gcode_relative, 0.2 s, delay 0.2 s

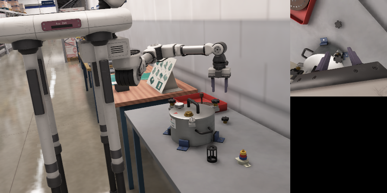R 742 34 226, 0 0 -100, 76 -65 0, 55. Base. Camera -26 -1242 660, 25 92 -29, 95 -29 -9

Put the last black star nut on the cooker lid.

G91 G1 X20.1 Y14.4 Z-33.3 A0.0 B-0.3 C17.8 S54.7
